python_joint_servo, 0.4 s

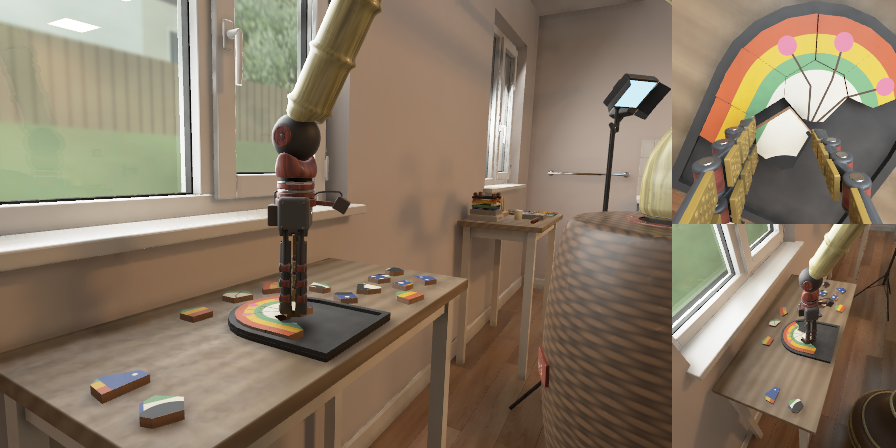R joints 14 29 35 86 0 29 -30, 587 -139 57, 0 0 -100, 28 -96 0, 52. Torso joints 314. Camera 296 576 289, 29 -95 -13, -96 -30 2
arm.servo_j([0.245, 0.513, 0.618, 1.497, -0.005, 0.509, -0.525])
arm.gripper.move(0.052)
torso.move(0.314)

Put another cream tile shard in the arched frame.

arm.servo_j([0.242, 0.510, 0.619, 1.500, -0.006, 0.508, -0.520])
arm.gripper.move(0.047)
